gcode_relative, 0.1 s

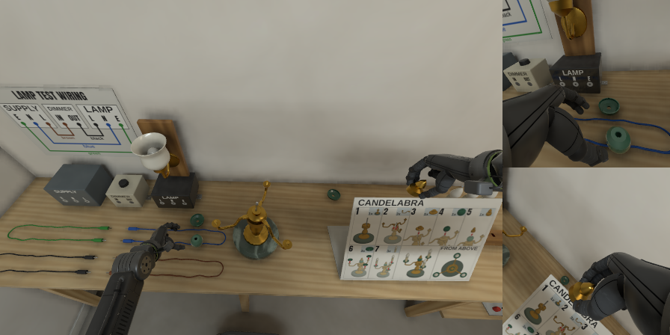R 420 -342 1206, -1 6 -100, 99 17 0, 18, tips 12 24 104, 19 56 105, 6 52 105, -8 36 47, -18 35 42. L 419 262 882, 27 -46 -85, -86 -51 0, 62, tips 13 -2 104, 20 -77 105, 5 -77 105, -8 -34 56, -18 -33 51. Base. Head 3 49. Camera 130 3 1584, 66 3 -75, 5 -100 0

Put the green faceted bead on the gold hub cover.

T1 G91 G1 X0.0 Y0.0 Z0.0 A0.0 B0.0 C0.0 S2.9
T2 G91 G1 X0.6 Y-1.9 Z-2.2 A0.0 B0.0 C0.0 S62.1
